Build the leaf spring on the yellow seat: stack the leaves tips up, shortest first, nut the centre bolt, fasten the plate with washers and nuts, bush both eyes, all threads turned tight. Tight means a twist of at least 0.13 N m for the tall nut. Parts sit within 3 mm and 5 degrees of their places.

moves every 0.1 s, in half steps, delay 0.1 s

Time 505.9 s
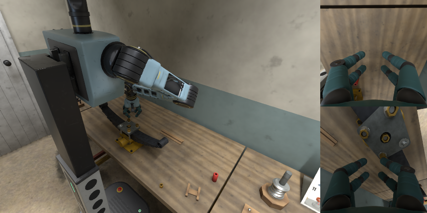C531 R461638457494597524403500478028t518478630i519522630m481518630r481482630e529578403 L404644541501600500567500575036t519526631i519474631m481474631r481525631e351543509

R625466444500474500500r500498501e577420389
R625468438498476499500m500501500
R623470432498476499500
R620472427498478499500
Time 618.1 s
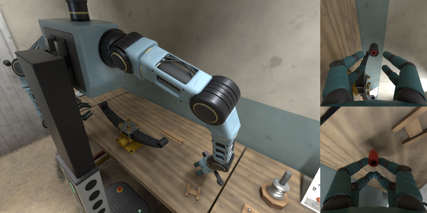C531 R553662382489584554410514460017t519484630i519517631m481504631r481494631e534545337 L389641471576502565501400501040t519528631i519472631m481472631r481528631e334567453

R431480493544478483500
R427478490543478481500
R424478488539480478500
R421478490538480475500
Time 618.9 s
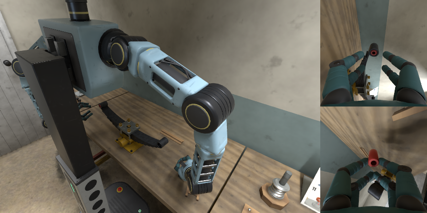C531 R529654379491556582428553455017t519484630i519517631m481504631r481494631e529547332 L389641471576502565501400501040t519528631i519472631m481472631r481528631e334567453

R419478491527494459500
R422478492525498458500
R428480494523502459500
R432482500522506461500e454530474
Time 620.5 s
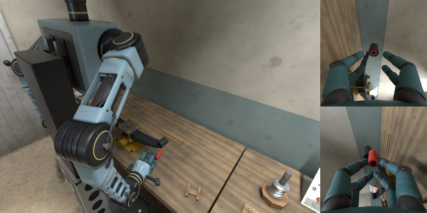C531 R495643380540513591487599492017t518483630i519516631m481504631r481494631e463561318 L389641471576501565501400501040t519528631i519472631m481472631r481528631e334567453

R474492525510518484500e420522559
R483496519508512490500e446516547
R491496514505508493500e465512534
R495498509504506495500e474508527
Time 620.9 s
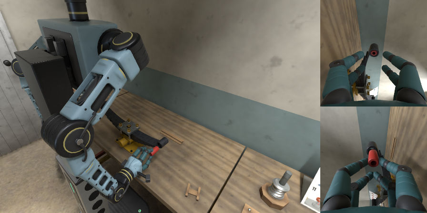C531 R489641385551502586498600499017t518483630i519516631m481504631r481494631e447565328 L389641471576502565501400501040t519528631i519472631m481472631r481528631e334567453

Re486506516
R499500504
R501500503501502498500
hold
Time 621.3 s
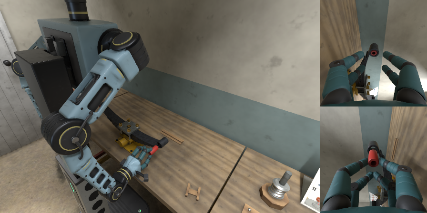C531 R489641385553500585500600500017t518483630i519516631m481504631r481494631e444566331 L389641471576501565501400501040t519528631i519471631m481472631r481528631e334567453

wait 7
R504500501
hold
Rt501514495i499474487
R504502501i499474487
Ri499474487
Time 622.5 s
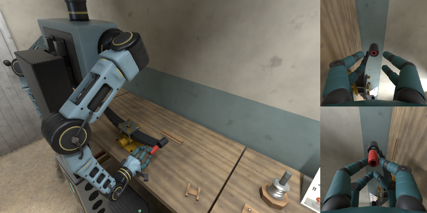C531 R489641385554500584500600500017t518483630i519516631m481504631r481494631e444567332 L389641471576501565501400501040t519528631i519472631m481472631r481528631e334567453

Ri498474487
Ri498474487
R504498501499500502500i498474487
R506498506497502503500i498474487
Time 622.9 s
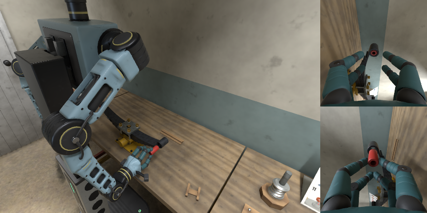C531 R489641385554500584501600500017t519483630i519516630m481504631r481494631e444567332 L389641471576501565501400501040t519528631i519472631m481472631r481528631e334567453

R509498510494504504500i498475487e483490505
R511498510494504504500i498475487e480492510
R509498510i498475487e481496512
R509500510i498475487e485500514
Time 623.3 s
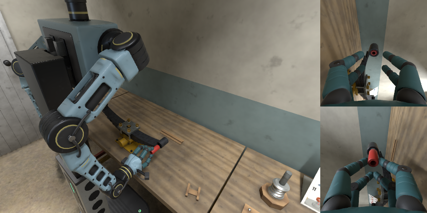C531 R490641387555503583498600497017t519483630i519516630m481504631r481494631e442566332 L389641471576501565501400501040t519528631i519472631m481472631r481528631e334567453

R509500510i499475487e487504514
R509500510i499475487e488504515
R509500510i499475487e491504514
R511500510i499475487e491504514
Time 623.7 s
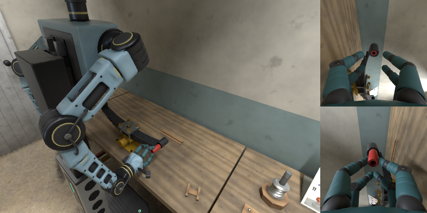C531 R491641388555503583498600497017t519483630i519516630m481504631r481494631e440566334 L389641471576502565501400501040t519528631i519472631m481472631r481528631e334567453

R511502512i499475487e491506514
R513502513i499475487e491506514
R514502513i499475487e494506513
R514500513i499475487e494506513
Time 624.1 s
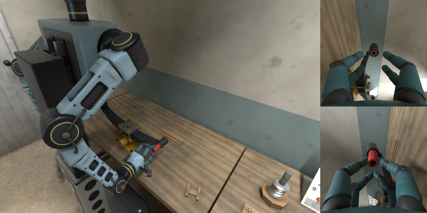C531 R492641390555503583498600497017t519483630i519516630m481504631r481494631e439567337 L389641471576501565501400501040t519528631i519471631m481472631r481528631e334567453

R514500513i499475487e494504513
R513500513i499475487e493504514
R513502511i499475487e493506514
R513502511i499475487e493506514
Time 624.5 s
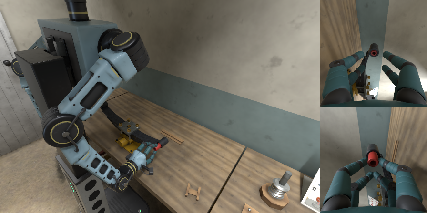C531 R494641392555503583498600497017t519483630i519516630m481504631r481494631e438568339 L389641471576501565501400501040t519528631i519472631m481472631r481528631e334567453

R513502511i499475487
Ri499475487
Ri499475487
Ri499475487
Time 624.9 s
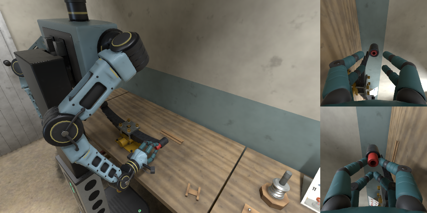C531 R495641393555503583498600497017t519483630i519516630m481504631r481494631e437569340 L389641471576501565501400501040t519528631i519472631m481472631r481528631e334567453

Ri499475487
Ri499475487
Ri499475487
Ri499475487
Ri499475487
Ri499475487
Ri499475487
Ri499475487
Rt500513496i499478490m500478488r500522488
Rt500505499i499491497m500490496r500510496
Rt500499500i500501500m500501500r500499500
Rt500497500i500503500m500503500r500497500
Rt500496500i500505500m500505500r500495500
Rt500490500i500510500m500518500r500484500
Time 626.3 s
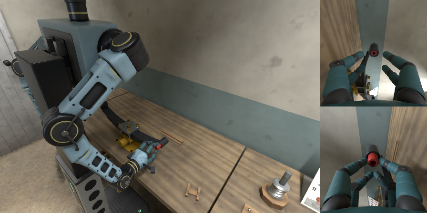C531 R496641393555503583498600497020t519481631i519517631m481506632r481493631e437569341 L389641471576501565501400501040t519528631i519471631m481472631r481528631e334567453

Rm500517500r500484500 L502500501
Rt500497500i500504500
Rt500502500
Ri500498500
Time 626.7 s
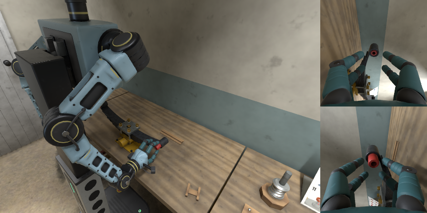C531 R496641393555504583498600497038t519472631i519526631m481522632r481478631e437569340 L389641471576501565501400501040t519528631i519471631m481472631r481528631e334567453

hold
hold
R495498490
R486498480
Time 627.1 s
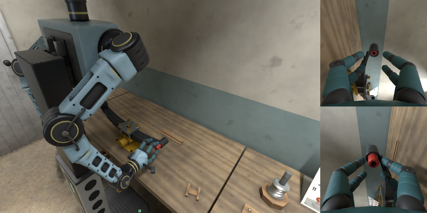C531 R496641393555504583498600497033t519475631i519524631m481524631r481475631e437569340 L389641471576501565501400501040t519528631i519472631m481472631r481528631e334567453

R478498471
R476500471
R483500477
hold
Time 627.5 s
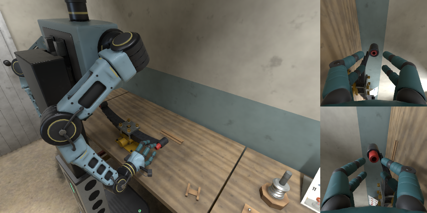C531 R492641389555504583498600497033t519475631i519524631m481524631r481475631e436567340 L389641471576501565501400501040t519528631i519471631m481472631r481528631e334567453

hold
Rt500505500i500496500m500494500r500506500
hold
Rt500505500i500496500m500494500
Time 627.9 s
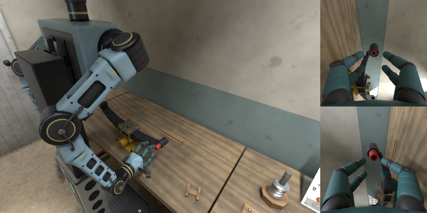C531 R491640388555504583498600497030t519477631i519523631m481522631r481477631e436567340 L389641471576501565501400501040t519528631i519471631m481472631r481528631e334567453

Rt500505500i500496500m500494500r500506500
Rt500505500i500496500m500494500r500506500
Rt500505500i500496500m500494500r500506500
Rt500505500i500496501m500494500r500506500
